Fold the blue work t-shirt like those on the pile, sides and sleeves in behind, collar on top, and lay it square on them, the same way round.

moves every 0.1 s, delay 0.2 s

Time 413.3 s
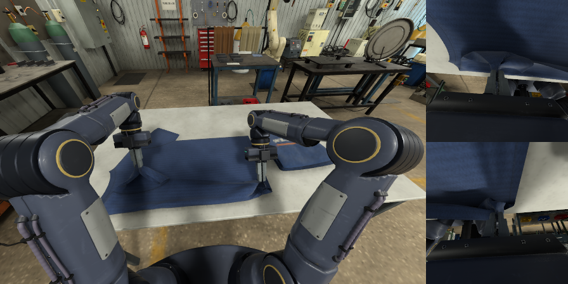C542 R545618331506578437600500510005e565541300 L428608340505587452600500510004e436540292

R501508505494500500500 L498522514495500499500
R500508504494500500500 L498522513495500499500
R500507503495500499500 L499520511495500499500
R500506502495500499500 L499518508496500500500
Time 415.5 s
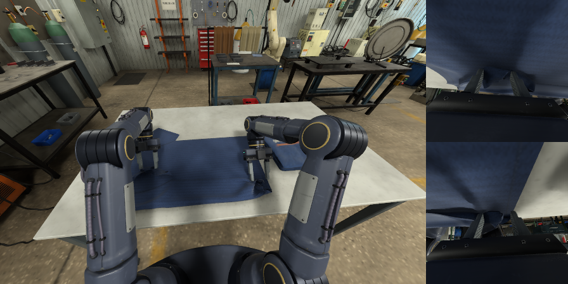C542 R547626337507569428600500510060e562548312 L427626352506582443600500510060e438555311

R498497518510500501500 L498498519508500500500
R497495522512500501500 L498495521509500501500
R497491524513500501500 L497491521510500501500
R497486525514500501500 L498486522512500501500
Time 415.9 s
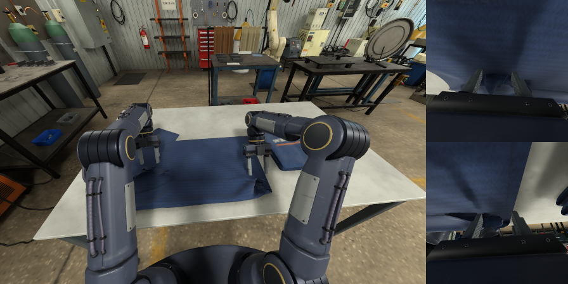C542 R547626344506578438600500510060e562548311 L426626359505588452600500510060e438556312

R497483524513500501500 L498483520511500501500
R498483521511500501500 L499483516509500501500
R499490512507500501500 L499490509506500501500
R499496503 L499496503
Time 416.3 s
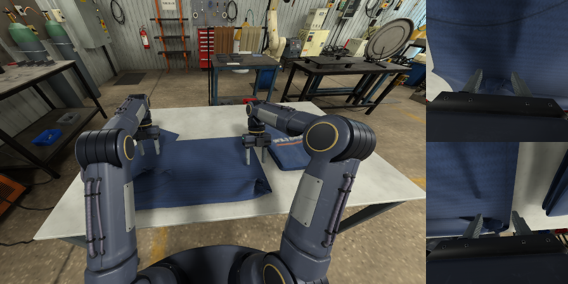C542 R546620355505589454600500510060e562546309 L425620369504594466600500510060e438556312

hold
hold
R499499497500502500500 L500498496
R497498495501505500496 L501497493500500500497
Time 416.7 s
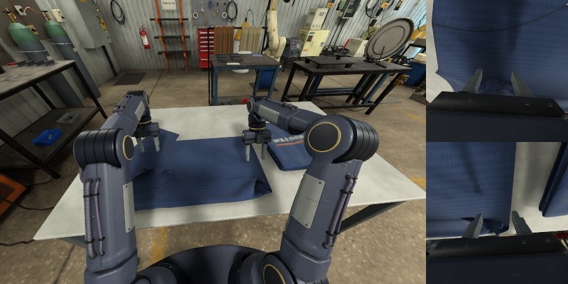C542 R545618357504591458600500510060e562545308 L425618370503595469600500510060e437555311

R495496492502509500500 L501496489
R493495490502512500493 L501495486499500500500
R491496487502514500500 L502494484
R490496486502516499497 L503494483499500500493
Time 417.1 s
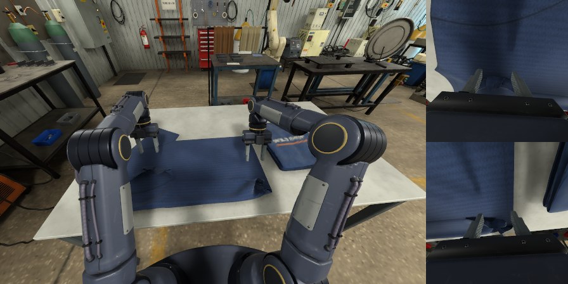C542 R543617354499591459600500498053e563543304 L425617366503595469600500510058e437552308

R490496486502517499500 L502495482
R490496487503517500497 L502495482499500499497
R490497486503516500500 L502496483
R490498486502517500497 L502497484499500500497
